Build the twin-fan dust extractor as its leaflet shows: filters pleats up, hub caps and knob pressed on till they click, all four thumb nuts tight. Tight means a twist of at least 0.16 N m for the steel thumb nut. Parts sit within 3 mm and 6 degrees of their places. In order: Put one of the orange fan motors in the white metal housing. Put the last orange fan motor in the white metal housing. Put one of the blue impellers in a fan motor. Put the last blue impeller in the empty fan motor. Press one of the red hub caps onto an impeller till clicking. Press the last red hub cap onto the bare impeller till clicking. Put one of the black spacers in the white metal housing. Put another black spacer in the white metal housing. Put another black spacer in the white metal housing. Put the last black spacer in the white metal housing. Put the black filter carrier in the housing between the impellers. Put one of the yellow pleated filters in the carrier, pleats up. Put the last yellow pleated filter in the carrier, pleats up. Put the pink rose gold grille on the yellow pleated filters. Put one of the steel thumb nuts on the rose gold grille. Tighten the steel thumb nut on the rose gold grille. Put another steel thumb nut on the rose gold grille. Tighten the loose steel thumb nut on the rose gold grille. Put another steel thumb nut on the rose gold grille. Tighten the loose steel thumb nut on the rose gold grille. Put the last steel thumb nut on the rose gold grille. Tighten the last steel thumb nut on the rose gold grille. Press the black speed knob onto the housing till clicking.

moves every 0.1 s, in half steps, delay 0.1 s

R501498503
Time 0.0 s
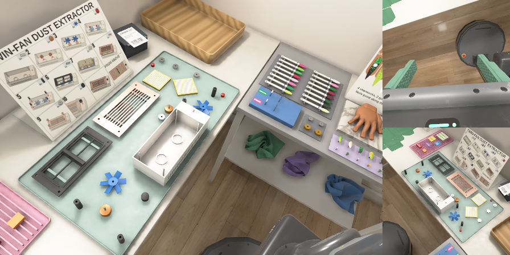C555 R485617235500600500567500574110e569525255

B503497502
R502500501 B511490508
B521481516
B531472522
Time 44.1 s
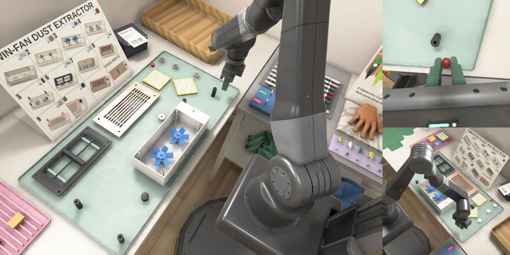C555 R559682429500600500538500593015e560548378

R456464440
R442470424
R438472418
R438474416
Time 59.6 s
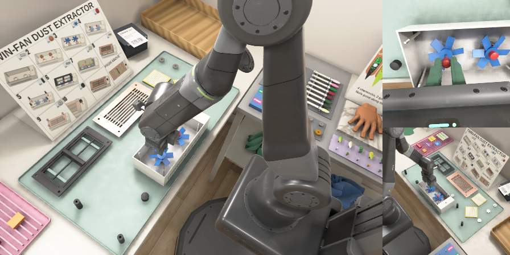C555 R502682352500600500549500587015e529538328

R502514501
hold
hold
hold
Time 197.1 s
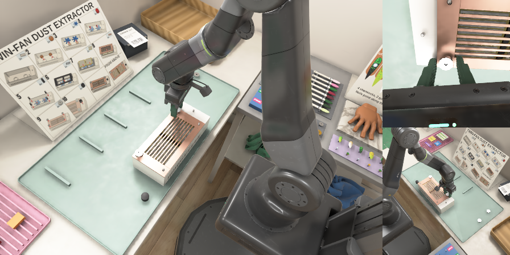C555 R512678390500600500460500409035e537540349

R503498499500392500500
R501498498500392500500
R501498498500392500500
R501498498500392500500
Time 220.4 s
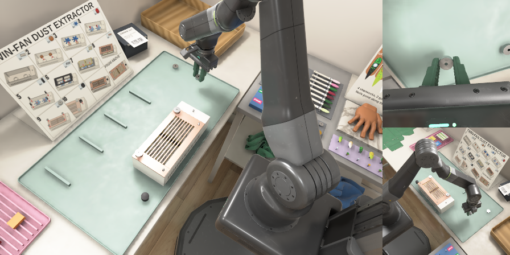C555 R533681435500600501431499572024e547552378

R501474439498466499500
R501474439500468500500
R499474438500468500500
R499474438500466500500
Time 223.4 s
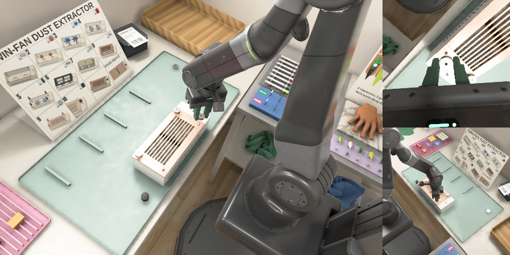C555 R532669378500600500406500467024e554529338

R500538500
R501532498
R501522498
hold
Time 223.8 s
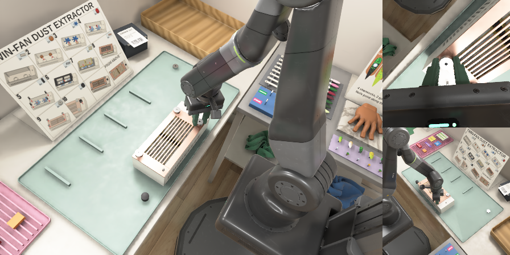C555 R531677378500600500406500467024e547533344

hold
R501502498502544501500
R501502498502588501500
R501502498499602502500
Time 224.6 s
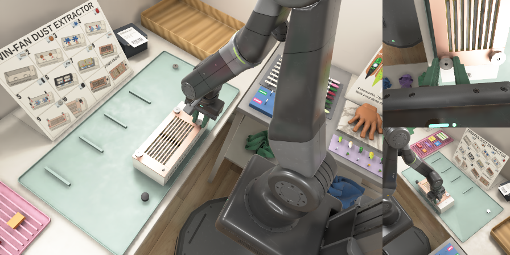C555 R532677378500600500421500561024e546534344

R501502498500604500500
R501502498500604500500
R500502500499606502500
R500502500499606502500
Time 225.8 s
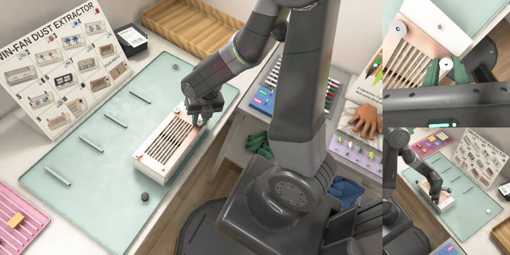C555 R531677378500600500599500512024e546534344

R502502501500604500500
R502502501500604500500
R502502501500606500500
R502502501500606500500
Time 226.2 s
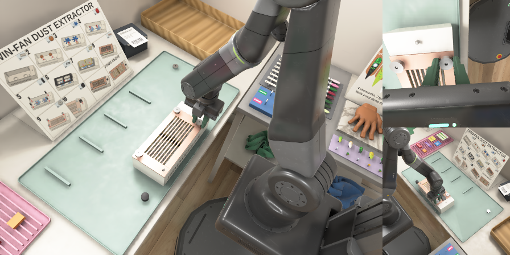C555 R531677378500600500579500439024e546534344

R502502501500606500500
R502502501500606500500
R502502501500606500500
R503502499500604500500
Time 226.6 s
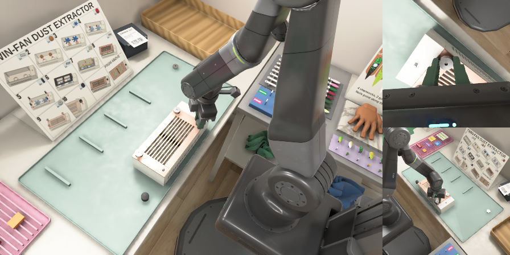C555 R531677378500600500512500401024e546534344

R503502499500598500511
R503502499500562500500
R503502499500522500500
hold
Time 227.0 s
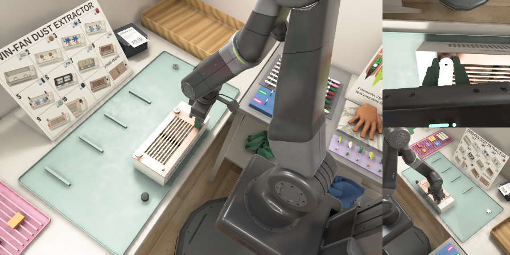C555 R531677378500600500457500410024e546534344

hold
hold
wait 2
R500498500500456500500
R500498500500410500500
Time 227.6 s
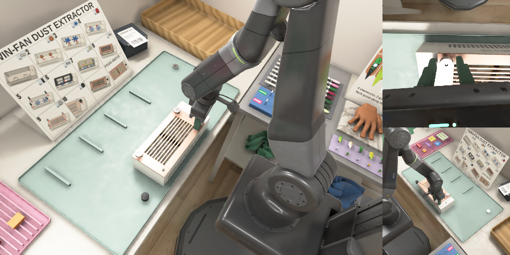C555 R532678378500600500457500410035e546534344

R501498498500392500500
R501500498500392500500
R501500498500392500500
R500500500500390500500
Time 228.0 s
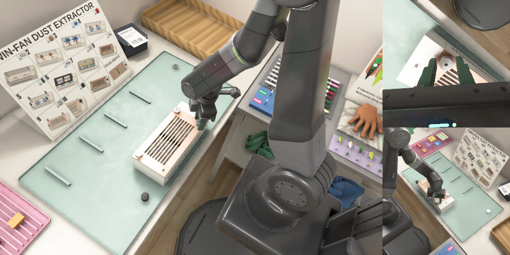C555 R532677378500600500529500404035e546534344

R501498498500390500500
R503500499500392500500
R503500499500392500500
R500500500500392500500
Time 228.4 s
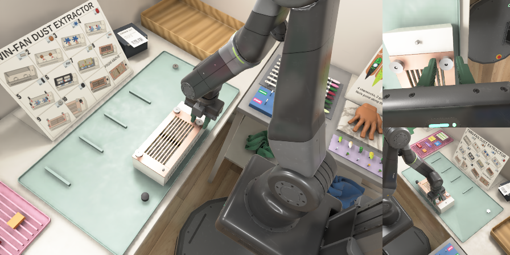C555 R532677378500600500590500456035e546534344

R500498500500392500500
R501498498500392500500
R501500498500390500500
R501500498500390500500
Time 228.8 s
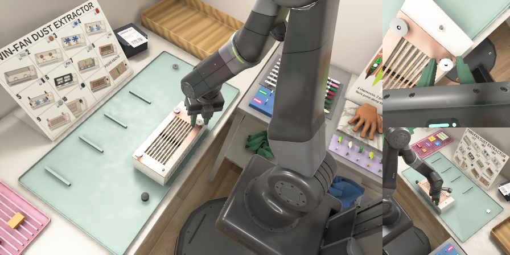C555 R532677378500600500593500536035e546534344

R500500500502392501500
R500498500502392501500
R503498499500392500500
R503498499500392500500
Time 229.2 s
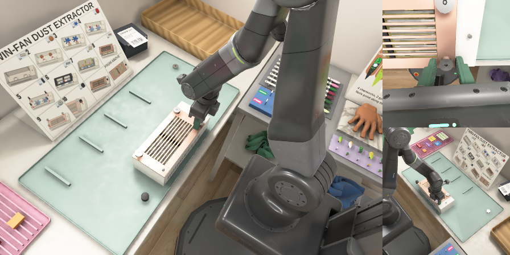C555 R531677379500600500537500593035e546534344

R501500498500390500500
R501500498500390500500
R500500500500392500500
R500500500502392501500
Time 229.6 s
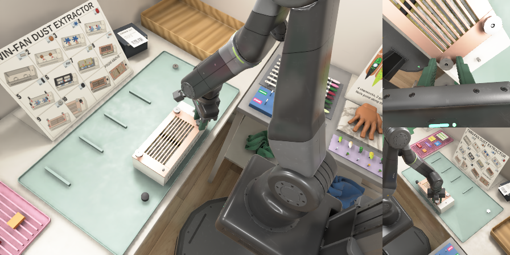C555 R532677378500600500457500590035e546534345

R501498498502392501500
R501498498500392500500
R503500499500392500500
R502500501500390500500
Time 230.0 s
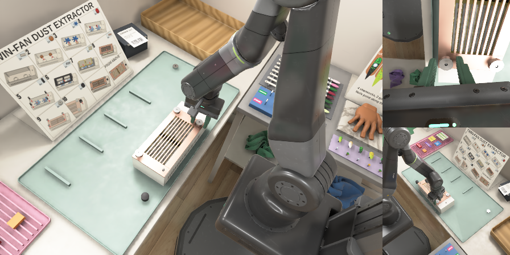C555 R531677378500600500405500530035e546534344

R501498498500390500500
R501498498502400501500
R501500498502438501500
R501500498500478500500
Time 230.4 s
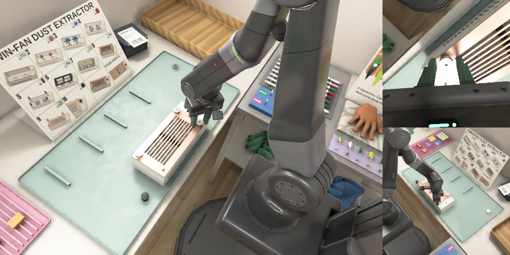C555 R532677378500600500412500453035e546534344

hold
R500498500500500500474
hold
hold
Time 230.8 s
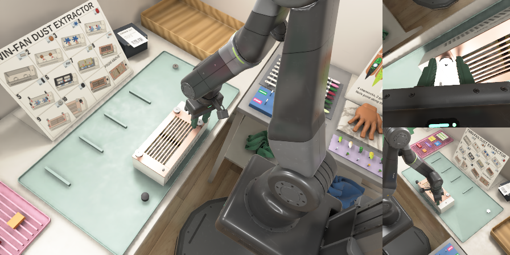C555 R531677378500600500417500444035e546534344

R503500499
hold
hold
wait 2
R501500498500546500500
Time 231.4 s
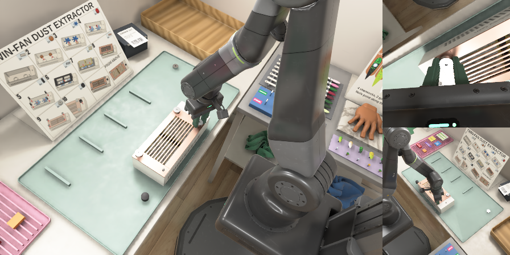C555 R531677378500600500417500444022e546534344

R501500498500592500500
R501500498500608500500
R501500498500608500500
R501500498500608500500
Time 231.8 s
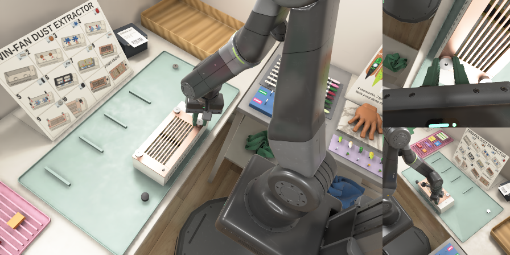C555 R531677379500600500400500505022e546534344

R501500498500608500500
R501500498500610500500
R501500498500610500500
R501500498500608500500
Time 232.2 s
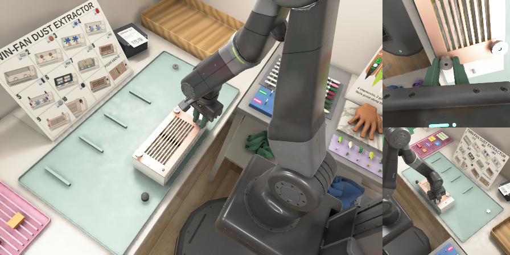C555 R532677378500600500436500577022e546534344

R501500498500608500500
R500500500500610500500
R500500500500610500500
R500500500500608500500
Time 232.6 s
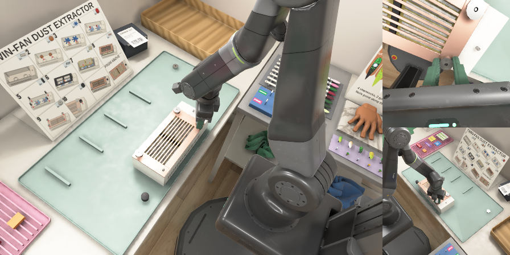C555 R532677378500600500513500599022e546534344

R500500500500608500500
R500500500500608500500
R500500500500608500500
R500500500500610500500
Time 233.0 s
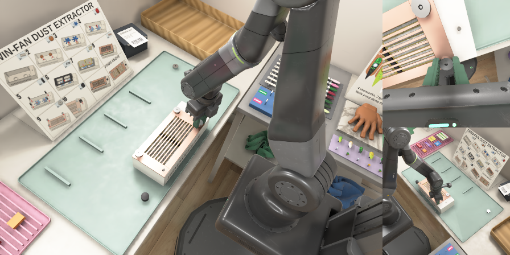C555 R532677378500600500581500559022e546534344

R500500500500610500500
R500500500500608500500
R500500500500608500500
R502500501500610500500
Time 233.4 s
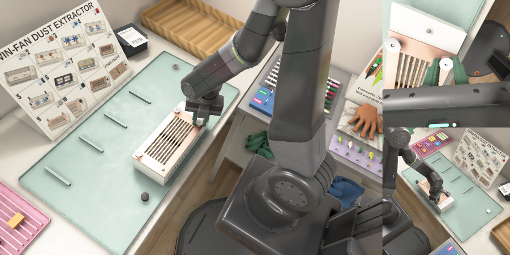C555 R531677378500600500598500480022e546534344

R502500501500610500500
R502500501500608500500
R502498501500608500500
R502498501500608500500
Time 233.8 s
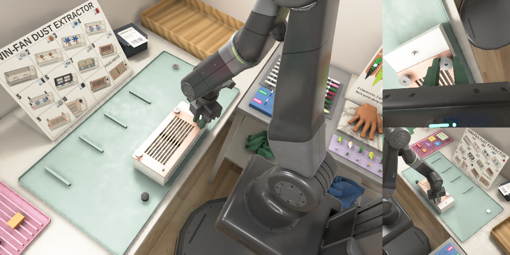C555 R531677378500600500552500415022e546534345

R502498501500608500500
R503498499500610500500
R503498499500602500513
R503498499500564500500
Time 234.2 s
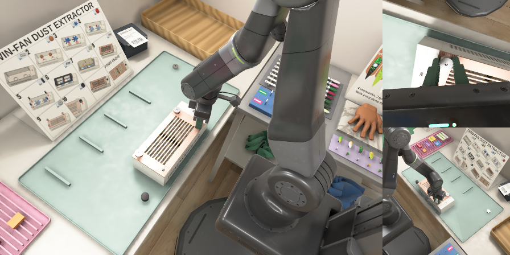C555 R531677378500600500474500404022e546534344

hold
hold
hold
hold
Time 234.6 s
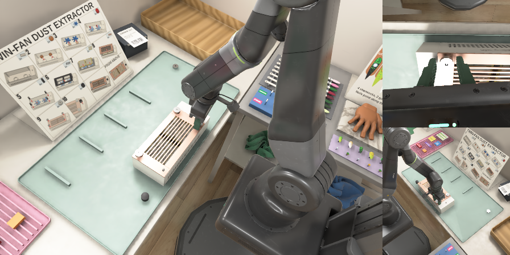C555 R532677378500600500456500410035e546534344

R500500500500454500500
R500500500500408500500
R501500498500392500500
R501500498500392500500
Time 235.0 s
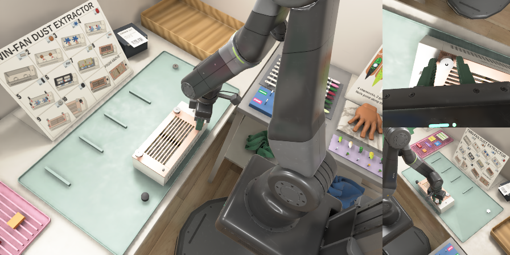C555 R532677379500600500499500400035e546534345

R501500498500392500500
R501498498500392500500
R501498498500392500500
R500498500500390500500
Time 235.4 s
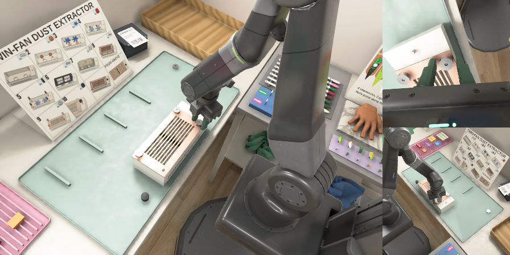C555 R531677378500600500572500431035e546534344

R500500500500390500500
R503500499500392500500
R503500499500392500500
R501498498500392500500
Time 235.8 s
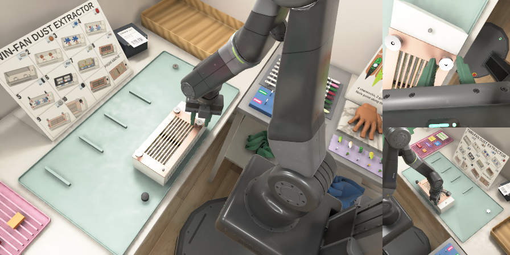C555 R532677378500600500600500506035e546534345

R500498500500392500500
R500500500502390501500
R501500498500390500500
R501500498500392500500
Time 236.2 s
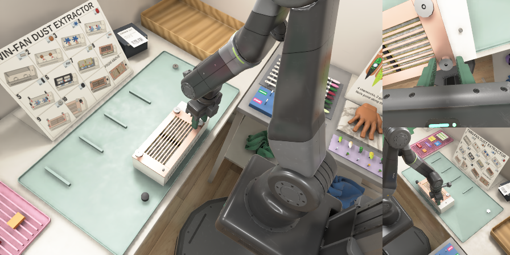C555 R531677379500600500563500577035e546534344

R500498500500392500500
R503498499500392500500
R501498498500392500500
R501500498502390501500
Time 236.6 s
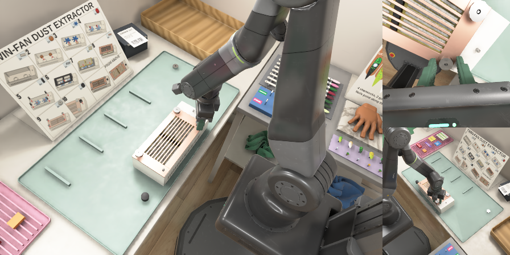C555 R532677378500600500487500599035e546534344

R500500500502390501500
R503500499500392500500
R503500499500392500500
R501498498500392500500
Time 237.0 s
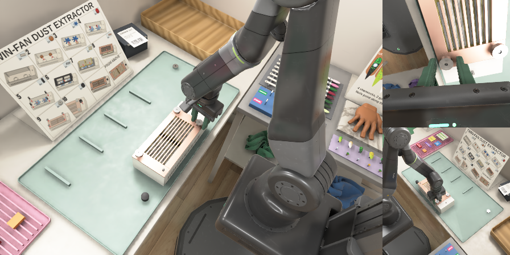C555 R532677378500600500418500558035e546534344

R501498498500392500500
R500500500500390500500
R500500500502390501500
R500498500502398501500
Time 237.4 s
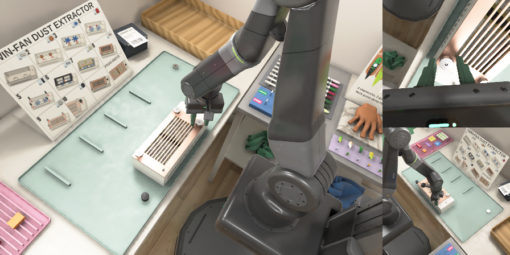C555 R531678379500600500402500479035e546534345

R501498498500438500500
R501500498500478500500
hold
R503500499500500500474
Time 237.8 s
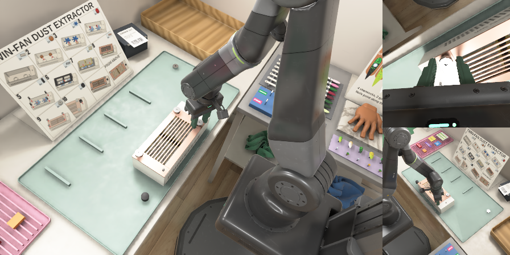C555 R531677378500600500417500444035e546534344

hold
hold
hold
hold
hold
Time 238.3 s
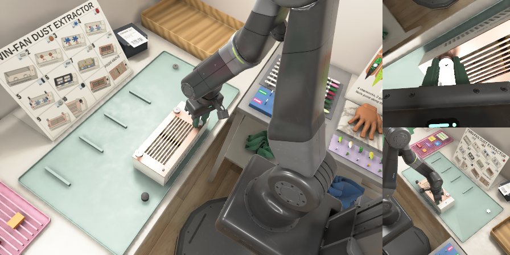C555 R532678378500600500417500444023e546534344

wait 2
R500498500500546500500
R500498500500592500500
R500498500500608500500
R500498500500604500500
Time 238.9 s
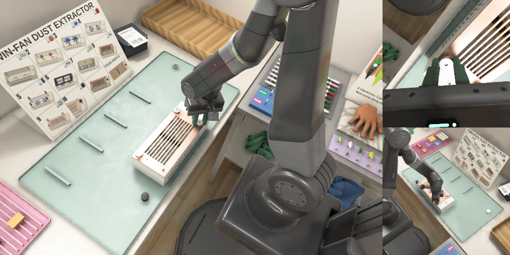C555 R532678378500600500401500484023e546534345

R500498500500578500500
R500498500500552500500
R500498500500538500500
R500498500500536500500
